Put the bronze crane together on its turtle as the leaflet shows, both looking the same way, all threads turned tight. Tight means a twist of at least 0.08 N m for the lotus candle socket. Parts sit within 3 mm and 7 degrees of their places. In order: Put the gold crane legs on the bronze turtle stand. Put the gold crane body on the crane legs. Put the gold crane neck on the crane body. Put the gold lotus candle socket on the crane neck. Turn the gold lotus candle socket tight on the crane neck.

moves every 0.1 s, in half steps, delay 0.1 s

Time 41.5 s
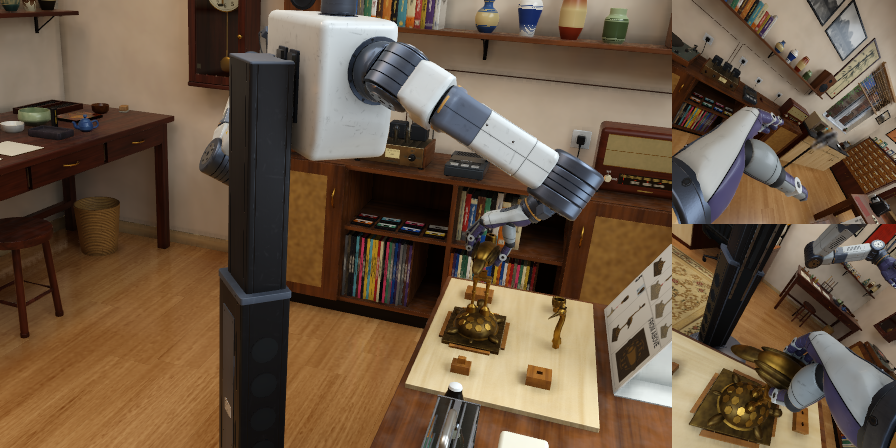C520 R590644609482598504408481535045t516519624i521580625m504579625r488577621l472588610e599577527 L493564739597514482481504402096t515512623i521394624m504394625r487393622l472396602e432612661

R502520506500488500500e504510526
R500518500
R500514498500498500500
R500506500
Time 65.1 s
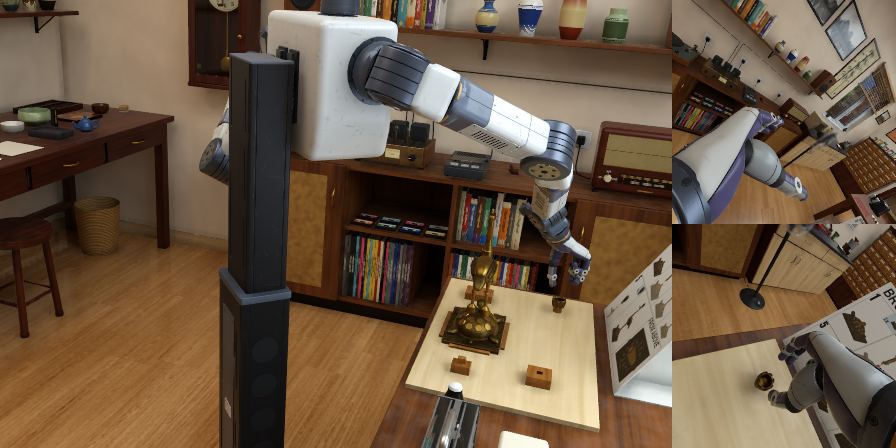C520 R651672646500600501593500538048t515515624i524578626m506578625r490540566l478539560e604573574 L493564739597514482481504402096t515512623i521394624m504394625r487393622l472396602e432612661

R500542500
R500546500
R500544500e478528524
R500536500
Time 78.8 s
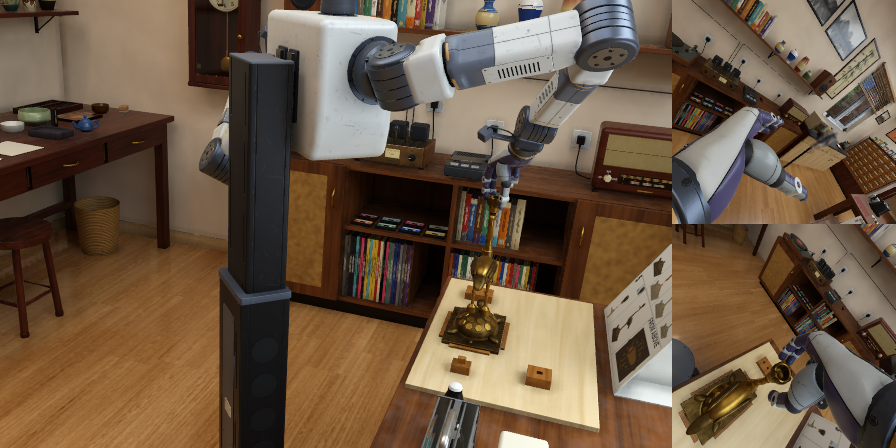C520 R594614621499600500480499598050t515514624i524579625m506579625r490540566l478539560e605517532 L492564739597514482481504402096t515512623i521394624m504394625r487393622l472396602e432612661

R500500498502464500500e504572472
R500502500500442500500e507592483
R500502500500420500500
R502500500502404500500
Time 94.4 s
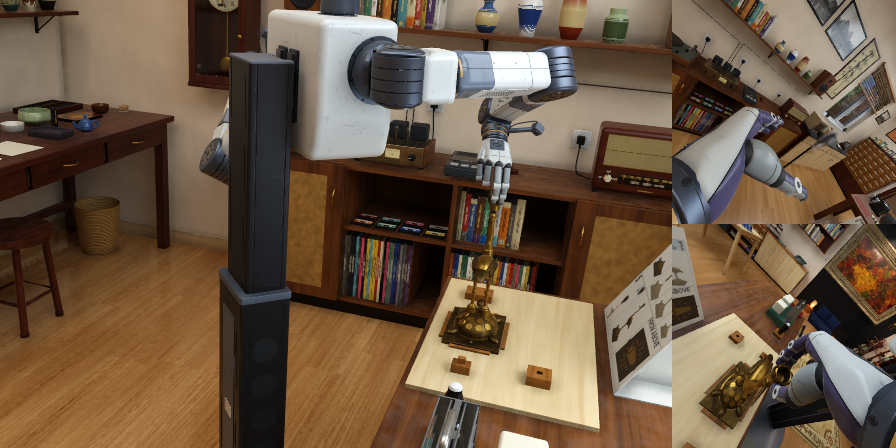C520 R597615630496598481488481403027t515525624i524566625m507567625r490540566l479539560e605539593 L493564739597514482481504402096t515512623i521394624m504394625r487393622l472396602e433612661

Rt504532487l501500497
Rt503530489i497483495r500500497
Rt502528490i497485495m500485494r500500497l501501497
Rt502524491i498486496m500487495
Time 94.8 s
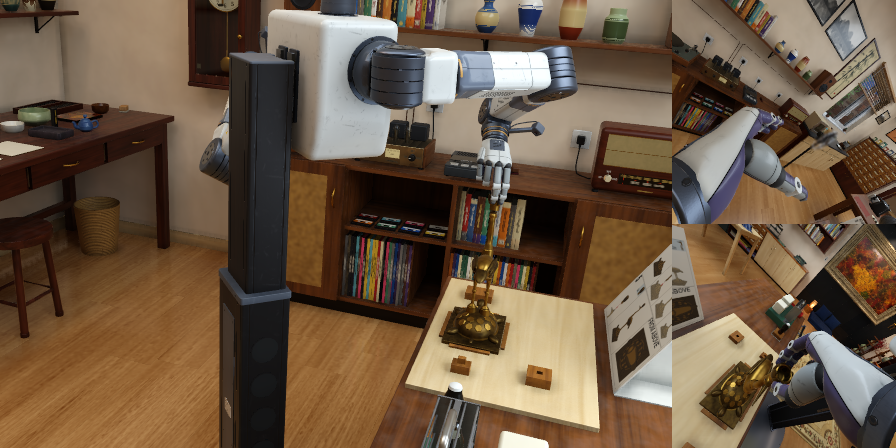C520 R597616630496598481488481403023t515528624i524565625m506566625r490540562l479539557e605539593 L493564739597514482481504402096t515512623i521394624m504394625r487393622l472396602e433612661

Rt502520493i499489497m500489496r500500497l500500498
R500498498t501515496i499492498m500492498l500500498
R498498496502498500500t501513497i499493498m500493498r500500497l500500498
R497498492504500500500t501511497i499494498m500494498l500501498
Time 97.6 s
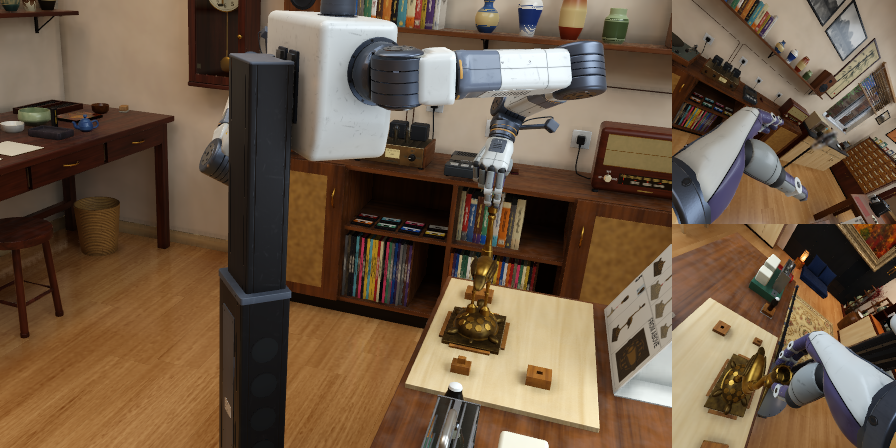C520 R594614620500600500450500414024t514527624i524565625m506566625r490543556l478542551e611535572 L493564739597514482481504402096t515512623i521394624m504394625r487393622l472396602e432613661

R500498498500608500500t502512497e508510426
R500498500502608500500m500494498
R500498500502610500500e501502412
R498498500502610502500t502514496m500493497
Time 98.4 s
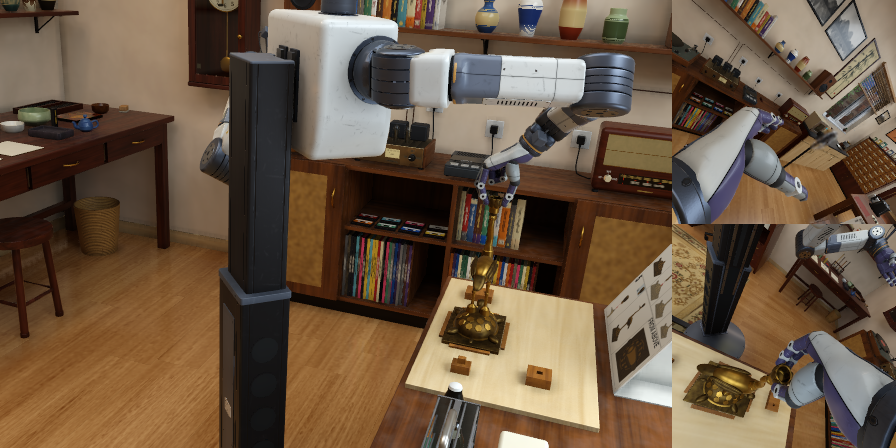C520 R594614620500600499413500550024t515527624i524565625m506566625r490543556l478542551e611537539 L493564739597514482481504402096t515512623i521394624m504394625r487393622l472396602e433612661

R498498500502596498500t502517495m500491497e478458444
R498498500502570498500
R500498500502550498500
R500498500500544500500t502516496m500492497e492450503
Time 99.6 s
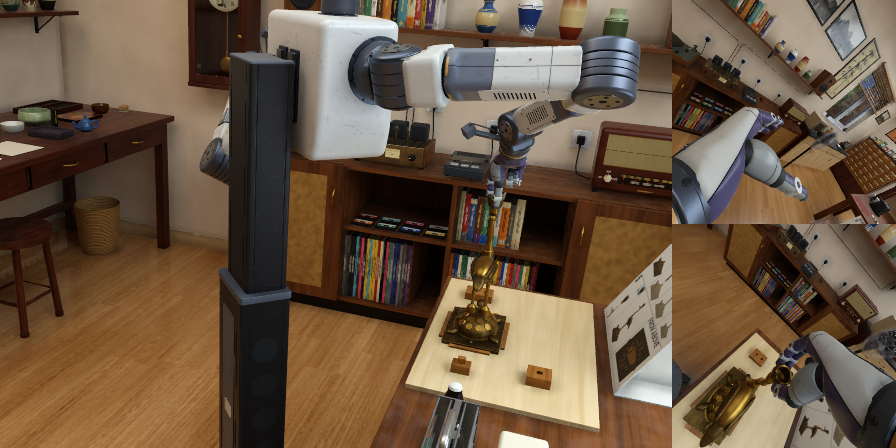C520 R594614620499600500516500599024t515526624i524565625m507566625r490543556l478542551e605530522 L493564739597514482481504402096t515512623i521394624m504394625r487393622l472396602e432612661

R500500502500584498500i499494498
R500498500500598500500e522546550
R500498500500606500500
R500500502500610500500e532534607
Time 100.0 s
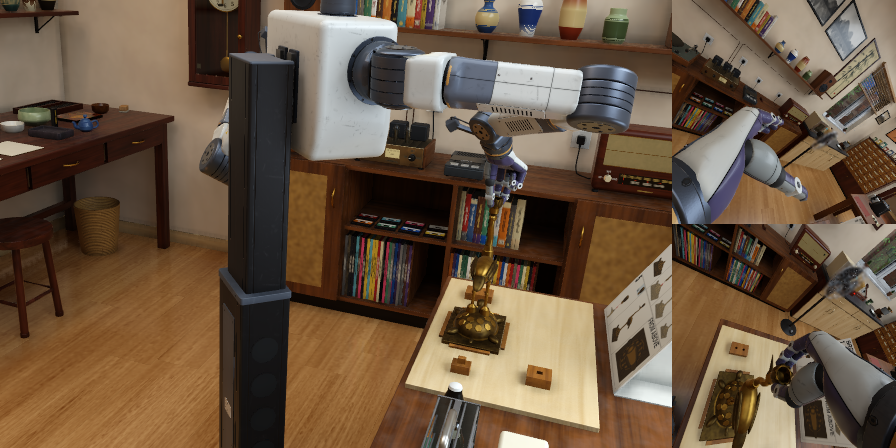C520 R594614620499600500570500571024t515526624i524565625m507566625r490543556l478542551e607541526 L493564739597514482481504402096t515512623i521394624m504394625r487393622l472396602e432612661

R498500502500610500500
R498500502498608500500e515538619
R498500502496606500500e511506621
R498498500496594500500e506470607
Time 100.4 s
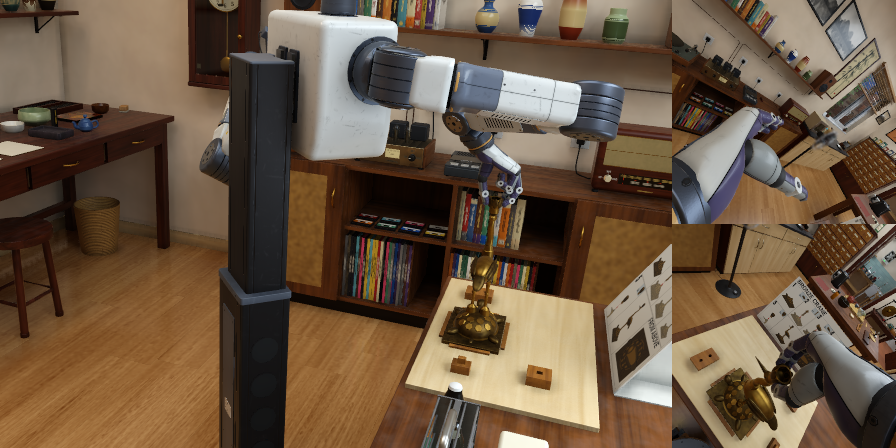C520 R594614620499600502600501500024t515526624i524565625m507566625r490543556l478542551e612549547 L493564739597514482481504402096t515512623i521394624m504394625r487393622l472396602e432612661

R498498500496576500500e500456586
R498498500496548500500e498468554
hold
hold
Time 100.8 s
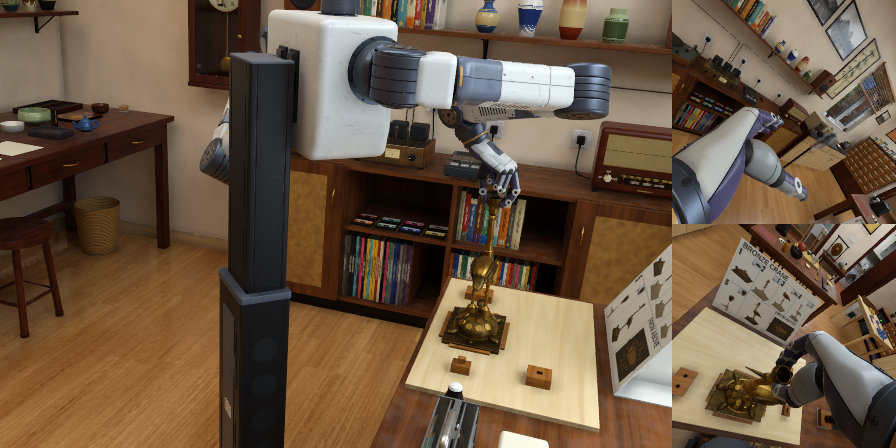C520 R594614621500600500589500455024t515526624i524565625m507566625r490543556l478542551e612543564 L493564740597514482481504402096t515512623i521394624m504394625r487393622l472396602e432612661

Rt503513496m499493497
hold
Rt502509498i499496499m500495498
R500498500500498500500t500502500i500499500m501499500e500488502
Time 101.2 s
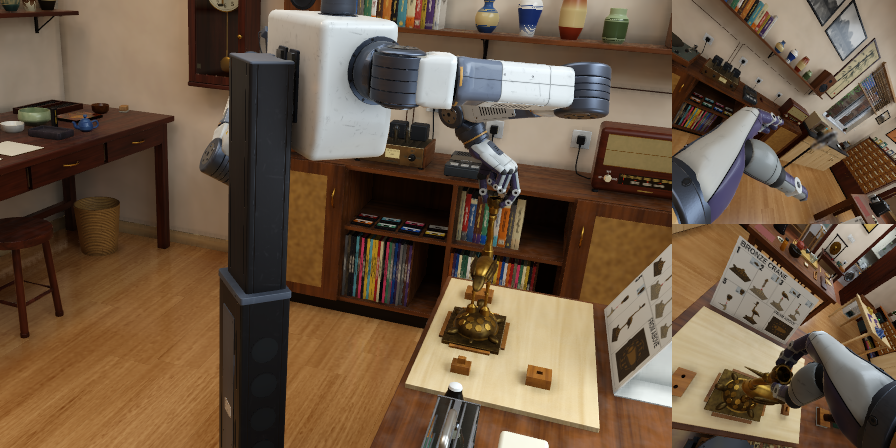C520 R594614620500600500590500455024t516526624i524565625m506566625r490543556l478542551e612543565 L493564739597514482481504402096t515512623i521394624m504394625r487393622l472396602e432612661

R500498500500494500500t499498500i500501500m501502500e500474504
R498498500500494500500t499497500i500504500m500504500e502474500
R498498500500490500500t499494500i500507500m500507500r500500501l500500501e500476502
R498500498500484500500t500488500i500513500m500512500r500499502
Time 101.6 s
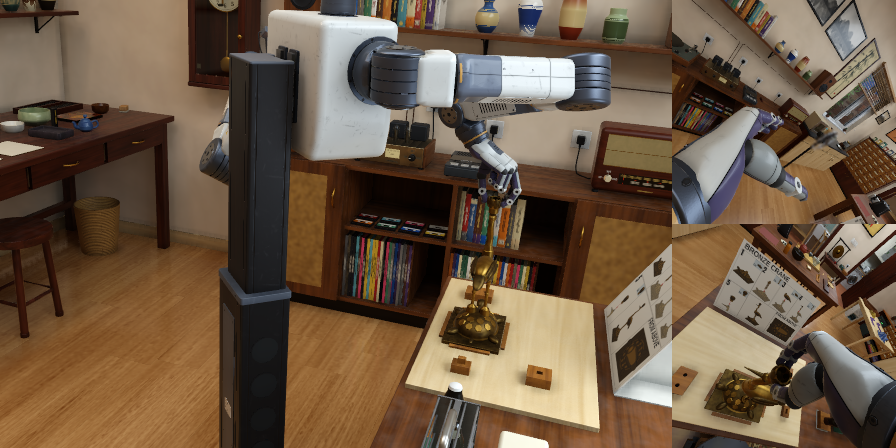C520 R594614620500600500591500459030t515523624i524568625m507569625r490543556l478542551e612539566 L493564739597514482481504402096t515512623i521394624m504394625r487393622l472396602e432612661

R502500500500468500500t500491500m500510500r500498506l501498505
R502502500500436502500m499506500r500499504l500499503
R500500498500408502500t500499500i500502500l501497504
R500498498500394500500r500500502l501498503
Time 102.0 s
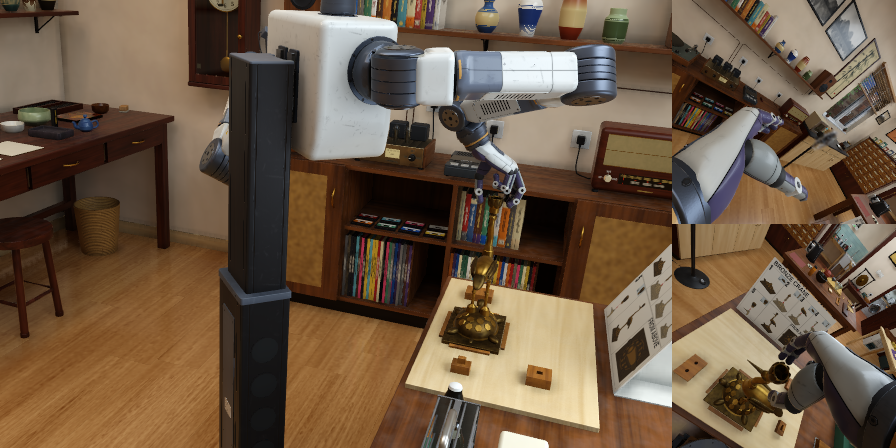C520 R594614621500600500600500491050t515514624i524579625m506580625r490541561l478540555e612536562 L493564740597514482481504402096t515512623i521394624m504394625r487393622l472396602e432612661

R500498498502392500500
R498500498502392500500r500500502l500500502
R498500500502390500500r500500502
R500500500502390500500r500500502e471462412
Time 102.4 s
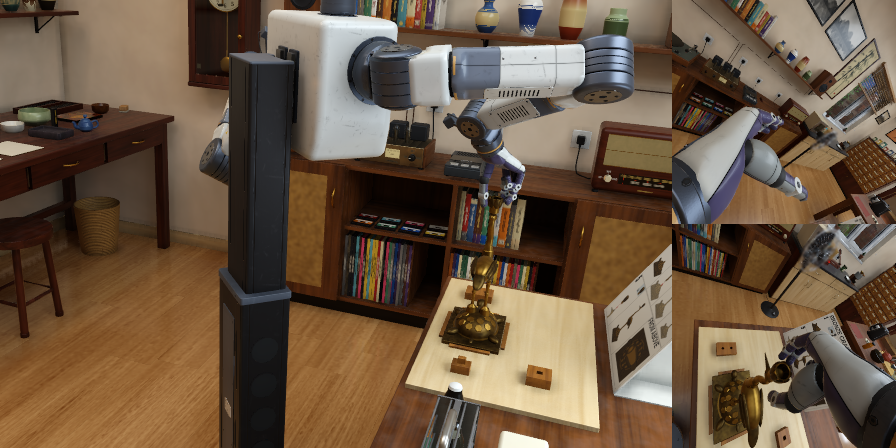C520 R594614620500600499577501563051t515514624i524579625m506580625r490541563l479538558e610530540 L493564739597514482481504402096t515512623i521394624m504394625r487393622l472396602e432612661

R502498500502400500500r500500502l500501501
R502498500502428500500
R502498502502452500500r500499501
R502500502502464502500
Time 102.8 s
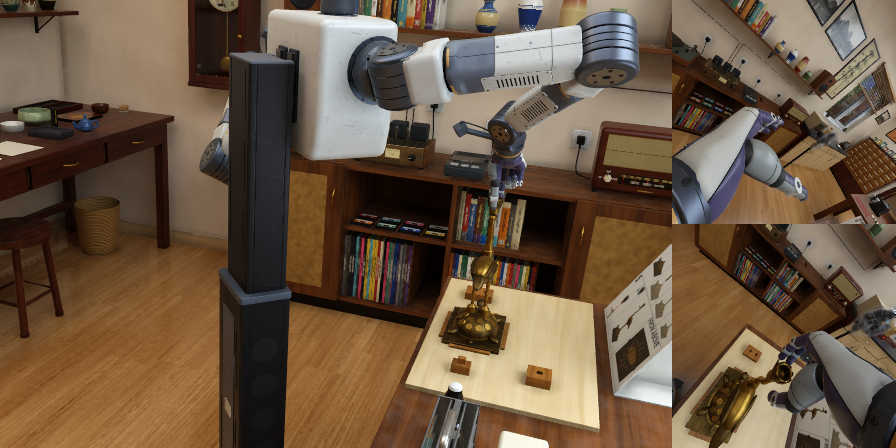C520 R594614620501600500526500597051t515514624i524579625m506580625r490541565l479539559e606522529 L493564739597514482481504402096t515512623i521394624m504394625r487393622l472396602e433612661

R500500502500468502500
R500500500500468500500e496460528
R500498498500468500500e497480514
R500498498500468500500e498494506
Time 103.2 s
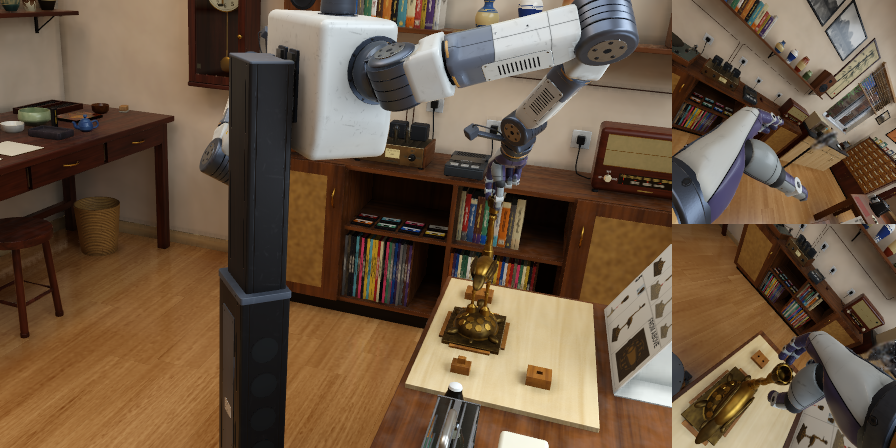C520 R594614620500600500501500600051t515514624i524579625m506580625r490540566l479539559e605513534 L493564739597514482481504402096t515512623i521394624m504394625r487393622l472396602e433612661

R502500500500470500500e502502502
R502502502500472500500
R500500502500472500500
R498500500500470500500
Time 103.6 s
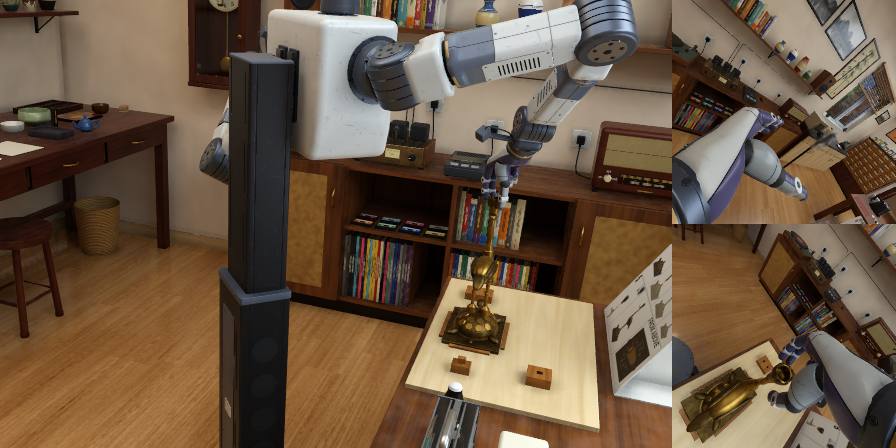C520 R594614620500600500481500598051t515514624i524579625m506580625r490540566l479539559e605513534 L493564739597514482481504402096t515512623i521394624m504394625r487393622l472396602e433612661

R498500498500470500500e505570462
R500500498500470500500
R500500498500464500500e505566484
R502500502500438500500e510578499
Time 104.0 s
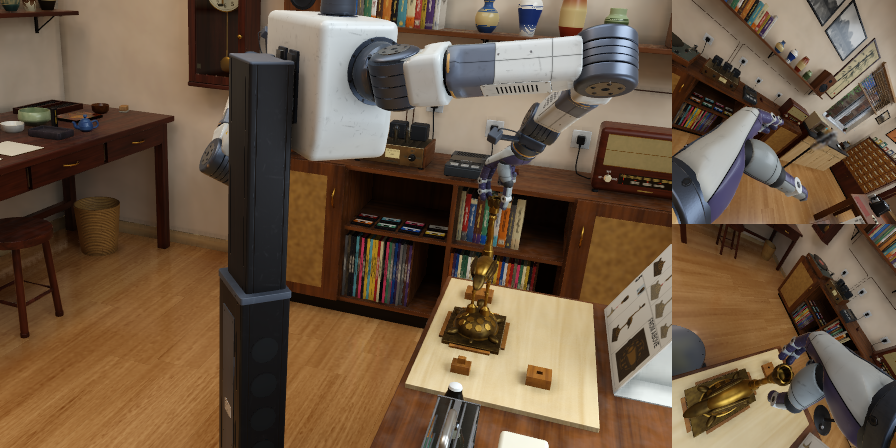C520 R594613620500600500460500591051t515514624i524579625m506580625r490540566l479539559e606526528 L493564739597514482481504402096t515512623i521394624m504394625r487393622l472396602e432613661

R502502500500414500500
R500502500500400502500
R500500502500394502500e522522578
R500500502500392500500
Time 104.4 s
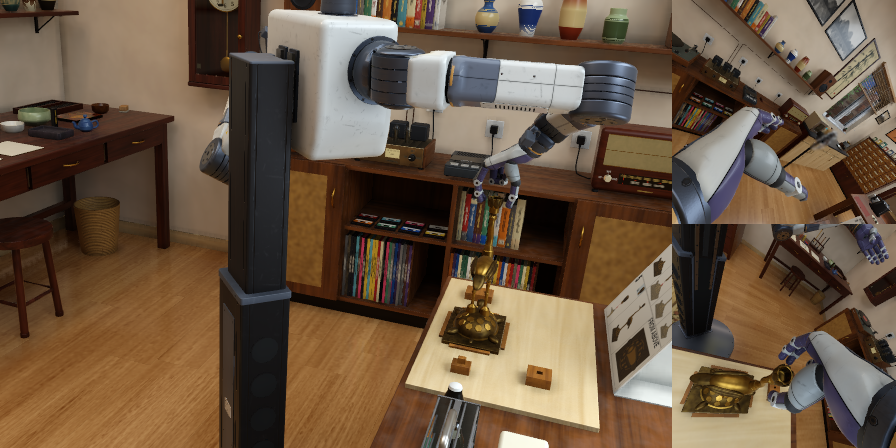C520 R594614620500600500414500551051t515514624i524579625m506580625r490540566l479539559e609539532 L493564739597514482481504402096t515512623i521394624m504394625r487393622l472396602e433612661

R500500502500392500500e517504598
R500500502500390498500
R500500500498390498500e505492597
R500502500498392498500e499478590
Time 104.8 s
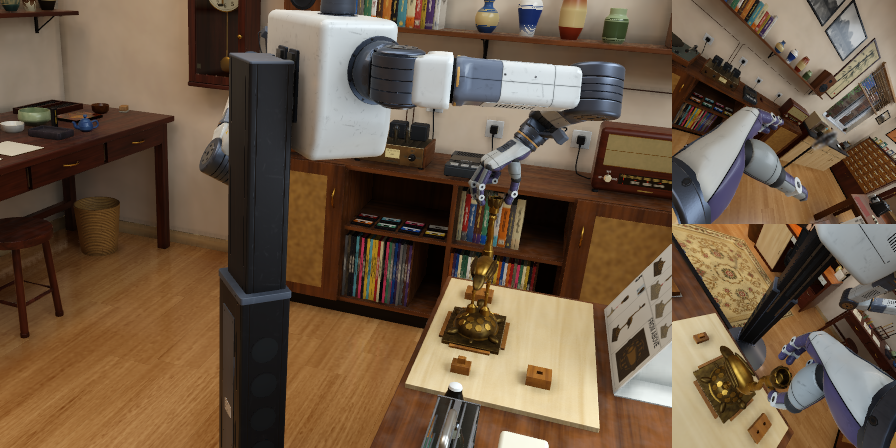C520 R594613620499600501403500475051t515514624i524579625m506580625r490540566l479539559e612541551 L493564739597514482481504402096t515512623i521394624m504394625r487393622l472396602e432612661

R502500500498394498500
R502500500498390498500e493480572
R502500500498394496500e492478560
R502500500500408496500
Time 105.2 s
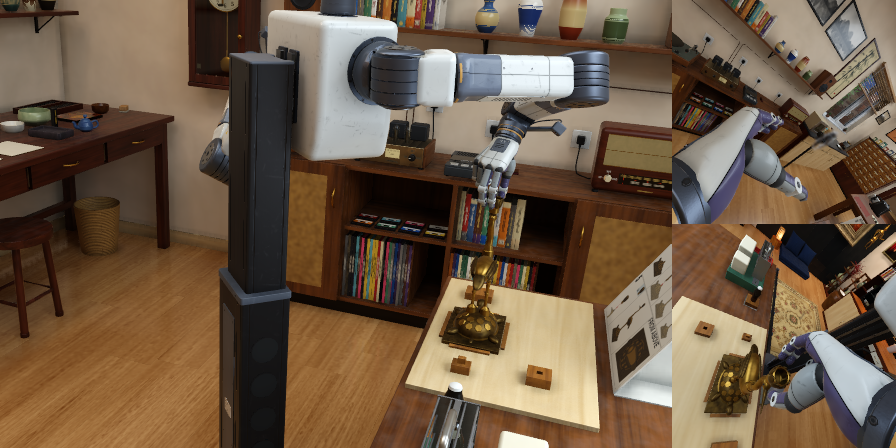C520 R594613620499600500448500415051t515514624i524579625m506580625r490540566l479539559e612538567 L493564740597514482481504402096t515512623i521394624m504394625r487393622l472396602e432612661

R500500500500430498500e494484528
R500500498500460498500
hold
R502500500
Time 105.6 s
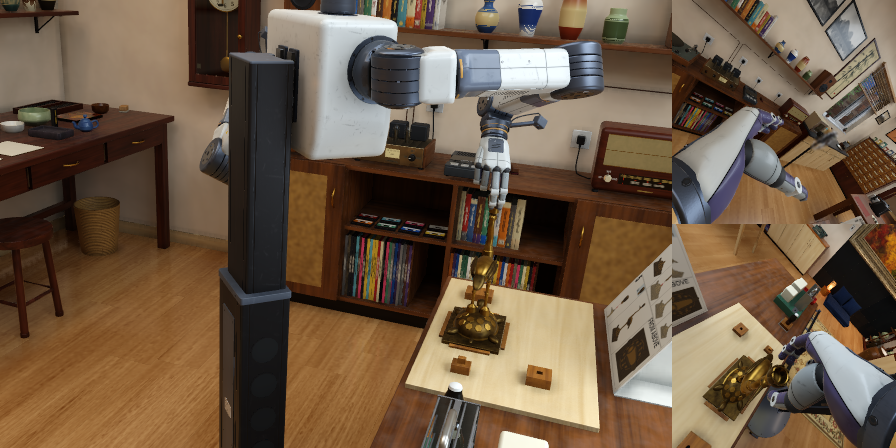C520 R593613620500600501488500401051t515514624i524579625m506580625r490540566l479539559e611535574 L493564739597514482481504402096t515512623i521394624m504394625r487393622l472396602e433612661

R502502500498500500500
hold
R500500500500500500500
Rt500506500i500494500m500494500
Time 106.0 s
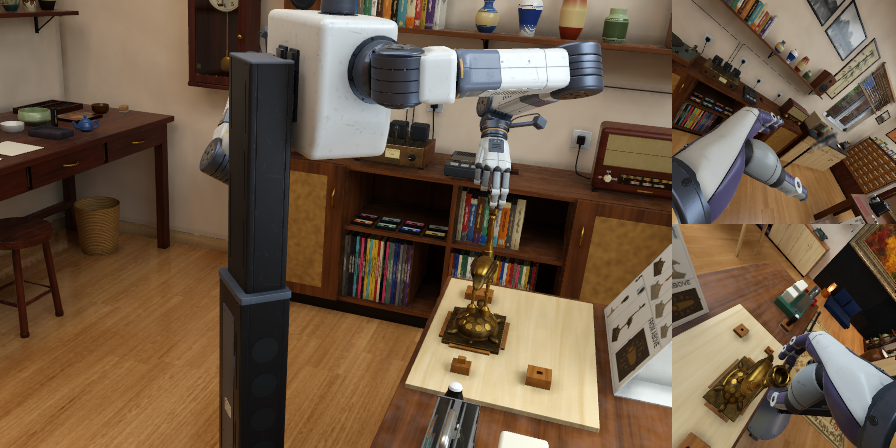C520 R594614620500600500489500401051t515514624i524579625m506580625r490540566l479539559e611535574 L493564739597514482481504402096t515512623i521394624m504394625r487393622l472396602e433612661

R504502502500502500500t500512500i500488500m500488500
R506506504500506500500t500512500i500488500m500488500
R504506502500506500500t500504500i500499500m500499500
R502502500500506500500t501510498i499495499m500495498r500500499l500500499
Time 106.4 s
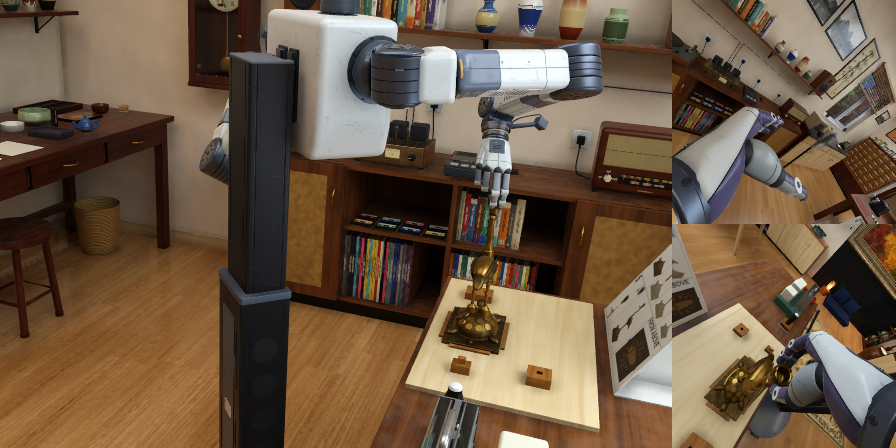C520 R594614621500600500486500401029t515524625i524568626m506569626r490540566l479539559e611535575 L493564739597514482481504402096t515512623i521394624m504394625r487393622l472396602e433612661

R500500500500506500500t502524492i498487496m500488495r500500497l500500497
R500500500500508500500t504538484i498479493m499479492l501500497
R498498500500510500500t505537483i498480493m499480492r500500497
R498498498500514500500t504535484i498481494r500500497l501501498
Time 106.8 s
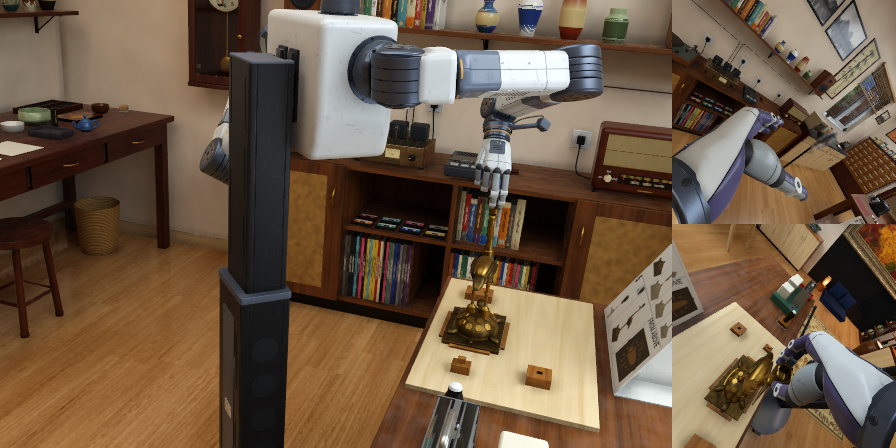C520 R594615621500600500481500402022t515529623i524566625m505567624r490540563l479539557e611536574 L493564739597514482481504402096t515512623i521394624m504394625r487393622l472396602e433612661

R498498498500522500500t504532486i497483495m500483493l501501498
R498500498500534500500t503528489i497485496m500485494r500500497l500500498e503502484
R498500498500562500500t502523492i498488496m501488495r500500497l500500498
R500500498500588500500t502517494i499491497m501490496l500500498e507510456 Le500502500
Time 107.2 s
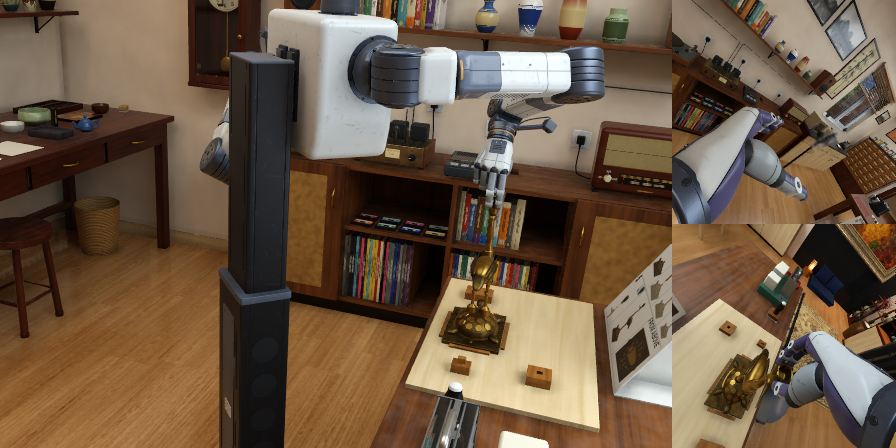C520 R594614620500600500462500408022t515529624i524566625m505567625r490540560l479540554e611537572 L493564739597514482481504402096t515512623i521394624m504394625r487393622l472396602e433612661

R500500498500602500500t501514496i499493498m501492497r500501498l500501498
R500500500502606500500t501511497i499495499m500493498l500501498e505510428
R500500500502608500500t501511497m499494498r499501498
R500500498500604500500t502513497r499501499l500501499e499500412
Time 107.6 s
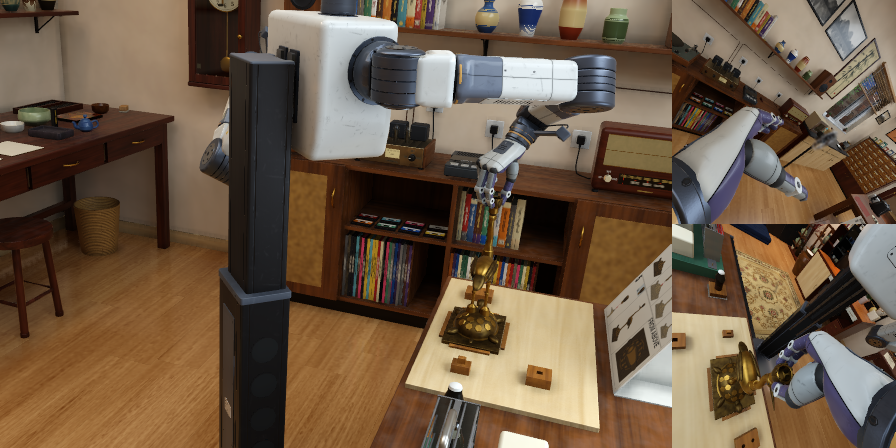C520 R594615621500600500409500458024t515527624i524566625m507567625r491541558l479541552e613539561 L493564739597514482481504402096t515512623i521394624m504394625r487393622l472396602e433612661

R498500498500604500500t502517495i499493498m500492497
R500500500500606500500t502519495i498492498m500490497r500502499e489496405
R500500500502606500500t502520494i498491498
R500500498502604500500m500489497e479484410
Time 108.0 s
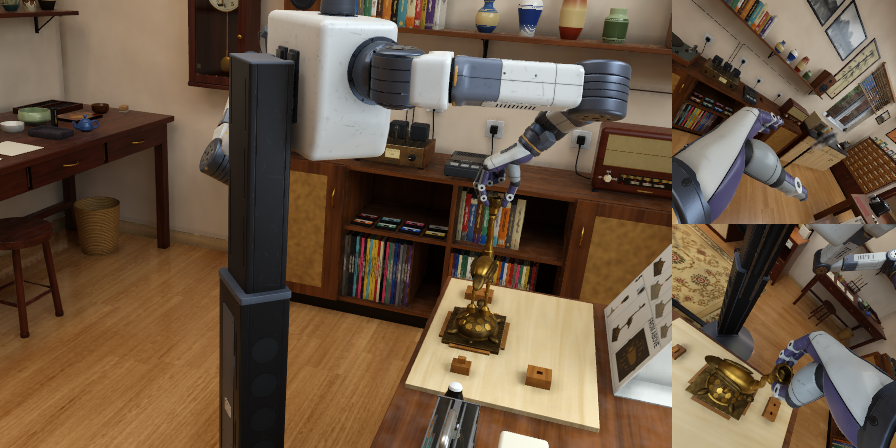C520 R594615620500600499405500532023t515528624i524566625m506567625r490542556l478542551e612540543 L493564739597514482481504402096t515512623i521394624m504394625r487393622l472396602e432612661

R500500498502604498500i499490497
R498500500502600498500t502517495i499491498m500490497e477460436
R498500500502582498500t502516496i499492498m499491497
R500500500500562500500t502515496i499493498
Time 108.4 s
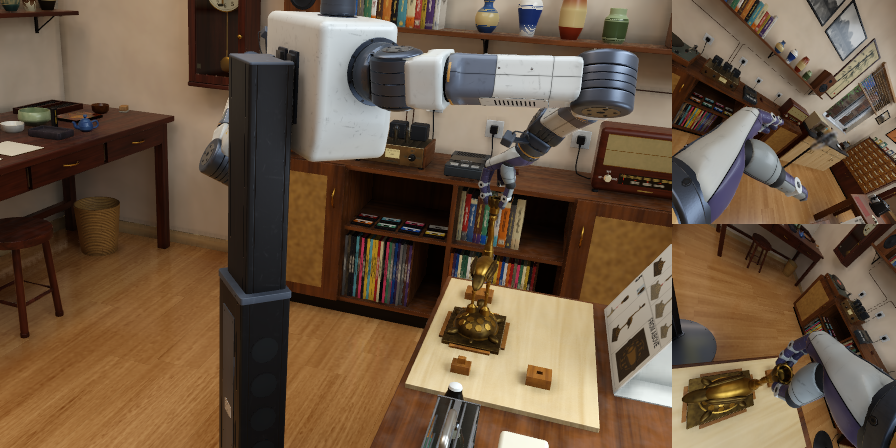C520 R594615620500600500451500587023t515528624i524565625m507567625r490543556l478542551e607535527 L492564739597514482481504402096t515512623i521394624m504394625r487393622l472396602e432613661

R500500500500552500500t502514496i499494498m500492497
R500500500500550500500t502512497m500493498e494468496
R498500498500550500500i499495499
R498500498500550500500t502513497
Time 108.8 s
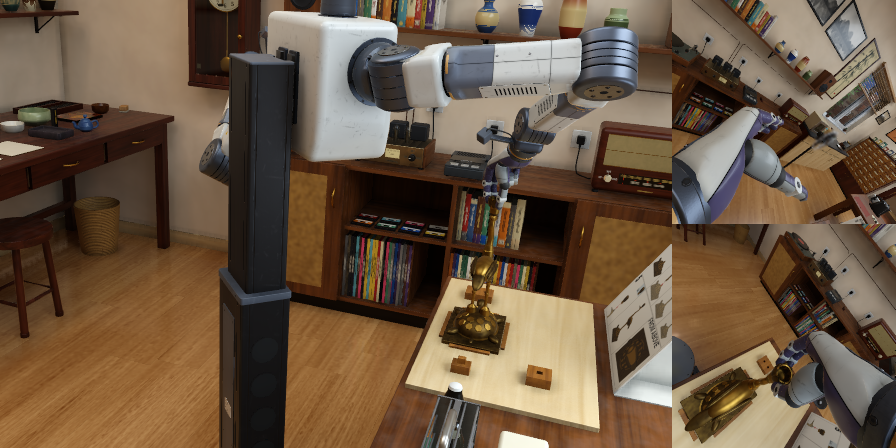C520 R594615620500600500487500599024t515527624i524565625m506567625r490543556l478542551e605527525 L493564740597514482481504402096t515512623i521394624m504394625r487393622l472396602e432613662

R500500500500548500500
R502500500500548500500
R500500500500556500500t502511497
R500500500498574500500m500494498e509546509
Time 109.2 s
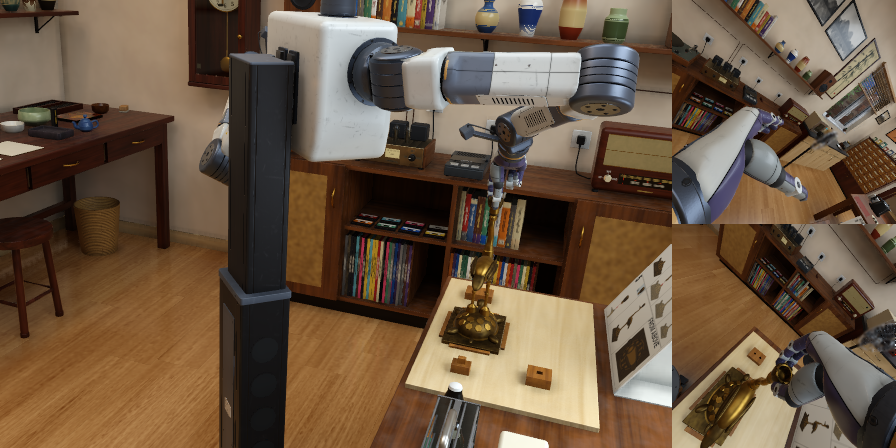C520 R594614620500600500522500598024t516528624i524566626m506567625r490543556l478542551e605533522 L493564739597514482481504402096t515512623i521394624m504394625r487393622l472396602e432613662

R500500500500590500500t501510498
R502500502500600498500i499495499e525544568
R502502502500604498500
R500500502498608500500e530538609
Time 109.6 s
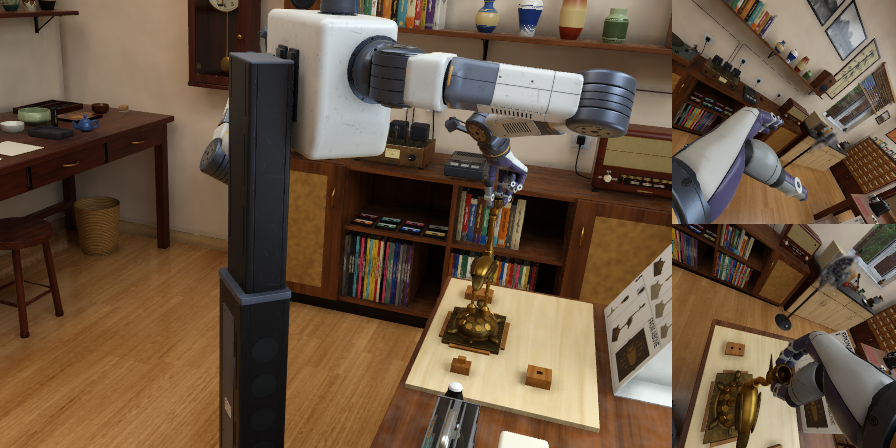C520 R594614620500600500576500565024t516527624i524566626m506567625r490543556l478542551e607543527 L493564739597514482481504402096t515512623i521394624m504394625r487393622l472396602e433612661

R500500502498606500500
R500500502498606500500t500509498i499496499m500495499e514532613
R498500500498602500500t500508498e508500613
R498500500496588500500i499497499m500496498e507462599
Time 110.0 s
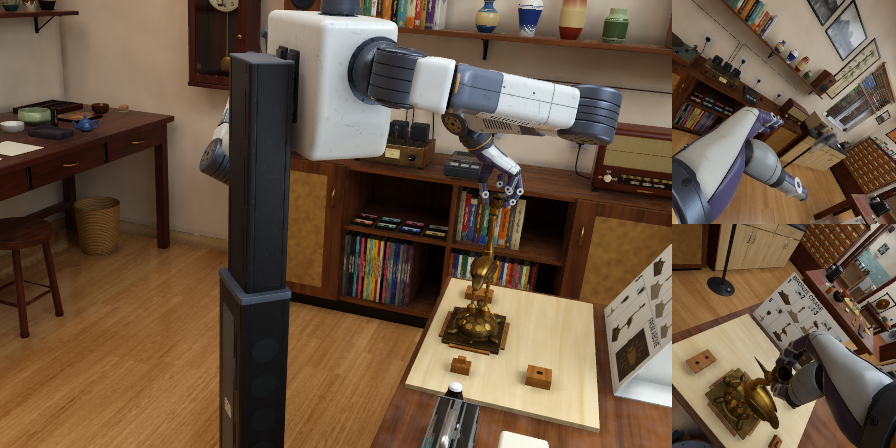C520 R594614620500600502600500494024t515527624i524566626m506567626r490543556l478542551e612551549 L493564739597514482481504402096t515512623i521394624m504394625r487393622l472396602e432612661

R498500500496568500500t501507498m500496498e502454574
R498500500498538502500t501506498i499498499
R500500498498514502500t501509498i499496499
Rt501514497i499494499m500493498
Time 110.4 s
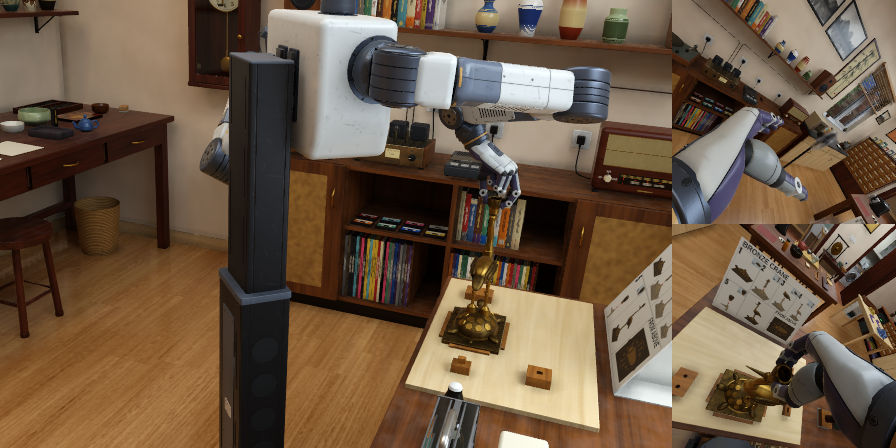C520 R594614621500600501590500456025t515526624i524566625m506567625r490543556l478542551e612545564 L493564740597514482481504402096t515512623i521394624m504394625r487393622l472396602e433612661

Rt502519495i499492498m500491497
Rt502519494i499491497
Rt502518495m500490497
R500500502500498500500t501511497i499495498m500494498e500492504
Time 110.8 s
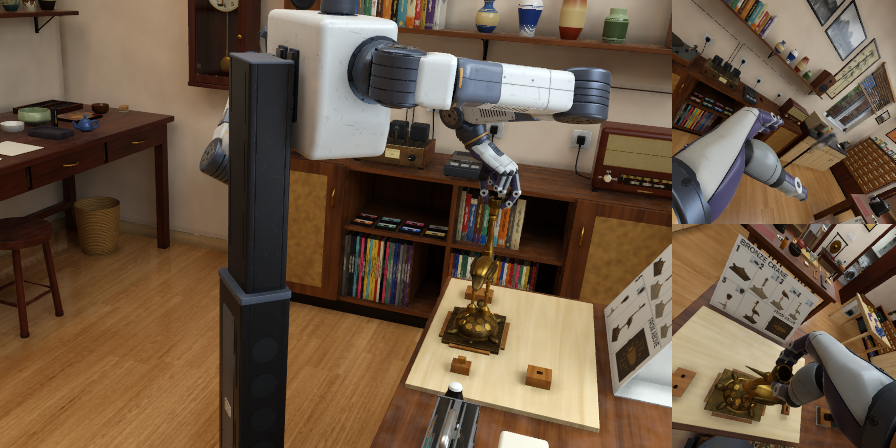C520 R594614620500600500589500455023t515528624i524565625m506567625r490543556l478542551e612545564 L493564739597514482481504402096t515512623i521394624m504394625r487393622l472396602e433612661

R500500500500496500500t500502500i500499500m500499500e500482506
R500500500500494500500t500498500i500502500m500502500e500480506
R498498500500494500500t500496500i500504501m500504500e502478504
R498500500500490500500t500492500i499509500m500508500r500499501l500499501e500480502
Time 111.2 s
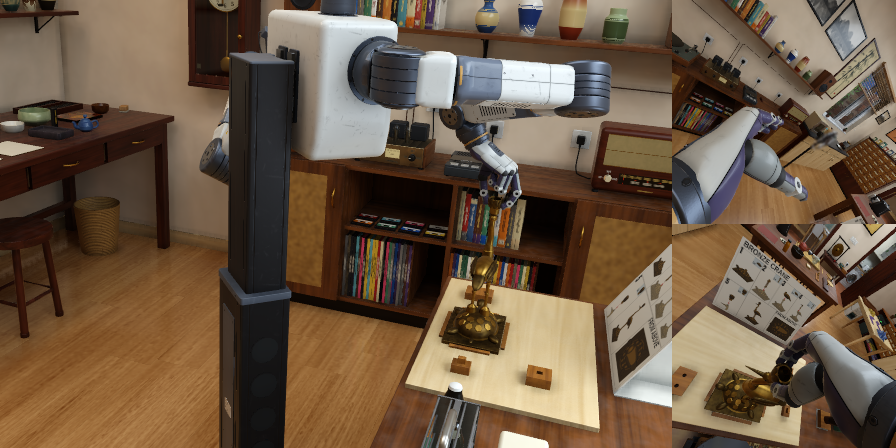C520 R594614620500600500591500458027t516526624i524567625m506568626r490543556l478542551e612542565 L493564739597514482481504402096t515512623i521394624m504394625r487393622l472396602e433612661

R500500500500482500500t499487500i499514500m500513500r500497503l500498504e500478496
R500500500500466500500t499491500i500510500m500509500r500498506l500499503
R502500498500432500500i500505500r500499504l501499506
R500500498502406500500t500499500r500500503l501499504
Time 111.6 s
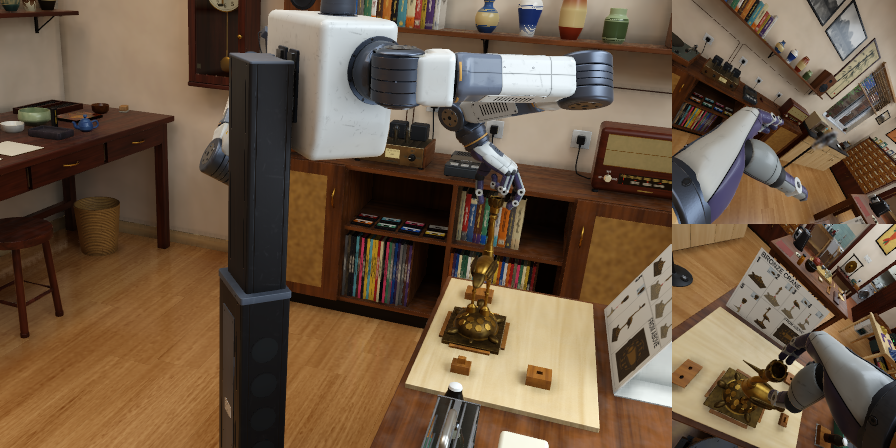C520 R594614621500600500597500476050t515515624i523580626m506580626r490540560l478540554e612538564 L493564740597514482481504402096t515512623i521394624m504394625r487393622l472396602e433612661

R500500498502394500500r500500502l501499504
R500498498500392500500r500500502l500500502
R500498498500392500500r500500502l500500502e481466386
R498498500502392500500r500500502
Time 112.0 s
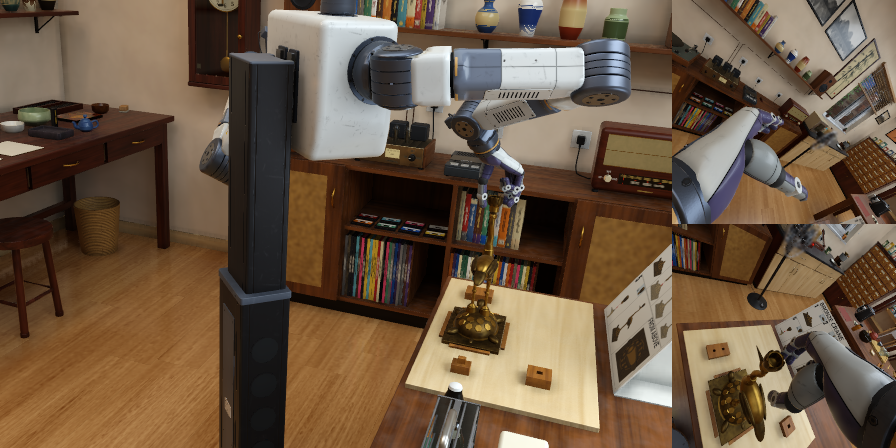C520 R594614620500600499587500550051t515514624i523580626m506580625r490540563l479539559e611532545 L493564739597514482481504402096t515512623i521394624m504394625r487393622l472396602e433612661

R498500502502392500500r500500502e472456420
R500500502502402500500i501499500r500500502
R502498500502430502500
R502498500502454502500
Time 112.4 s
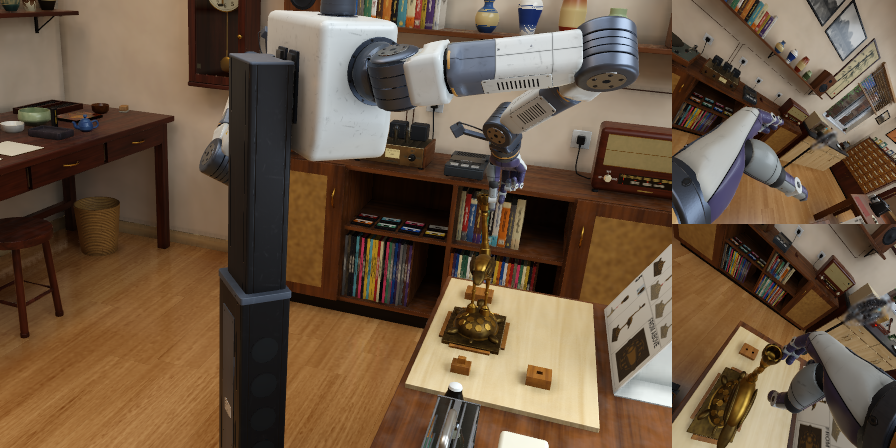C520 R594615620501600499532500595051t515514624i524580626m506580625r490540566l479539560e606523530 L493564739597514482481504402096t515512623i521394624m504394625r487393622l472396602e432613661

R500500502500466502500i500499500
R500500500500468500500
R500500500500468500500e497470520
R500500498500466500500e499488508
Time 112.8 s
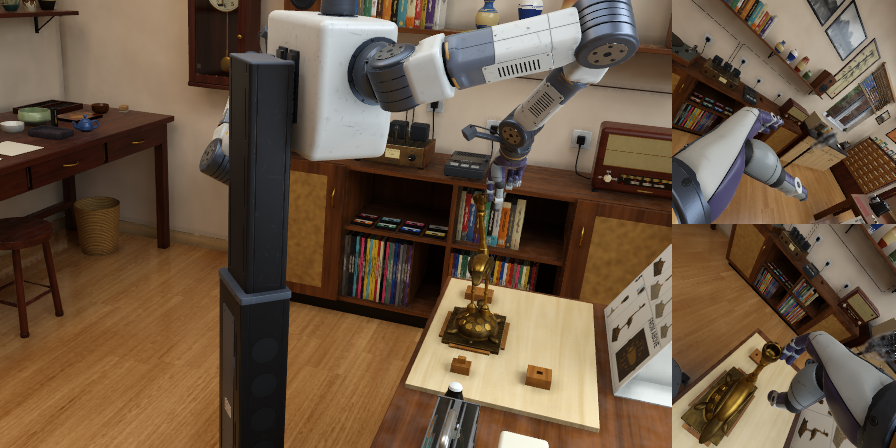C520 R594614620500600500507500600051t515514624i524580626m506580625r490540566l479539560e605514533 L493564739597514482481504402096t515512623i521394624m504394625r487393622l472396602e432613661

R500500500500468502500i500499499e502498504
R502500500500472500500e502504502
R500500502500472500500
R498500500500472500500
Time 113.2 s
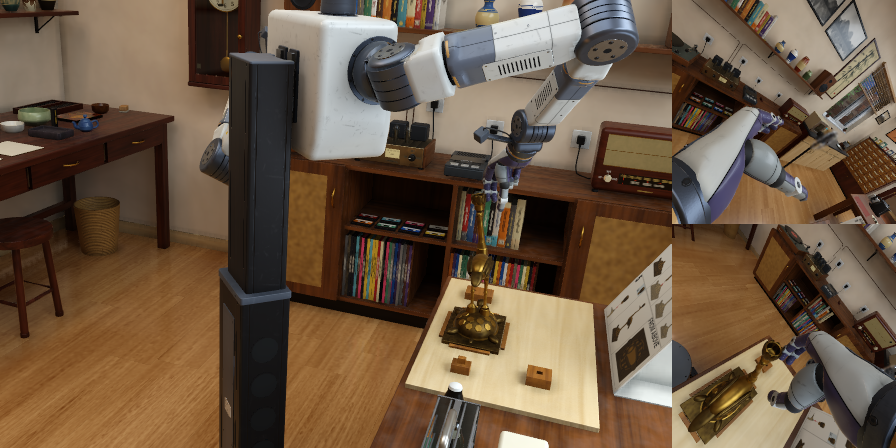C520 R594614620500600500486500599050t515514624i524578625m506580625r490540566l479539560e605513535 L493564739597514482481504402096t515512623i521394624m504394625r487393622l472396602e433612661

R498500500500472500500
R500500498500472500500i500501501e505566464
R500500498500472500500
R500502498500468500500e503560480
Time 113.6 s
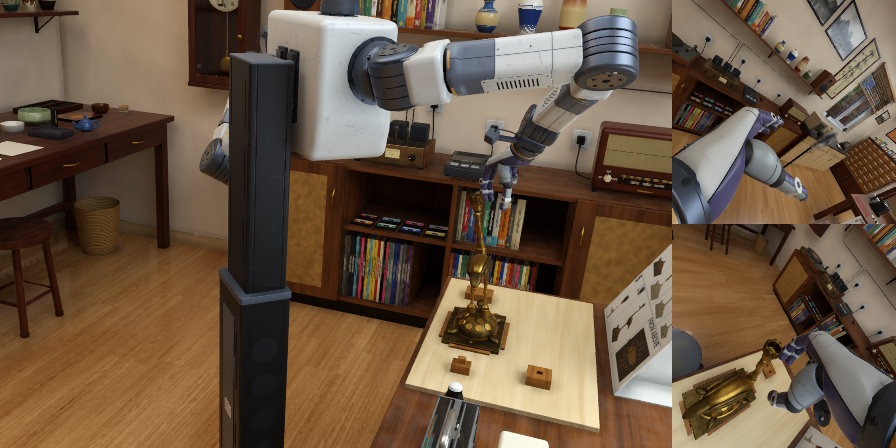C520 R594614620500600500466500594050t515514624i523579625m506580625r490540566l479539560e606523529 L493564739597514482481504402096t515512623i521394624m504394625r487393622l472396602e432612661

R498502500500444500500e508574497
R498502500500418500500
R500500500500400500500e522544558
R500502500500394500500i501500500 Le498498498
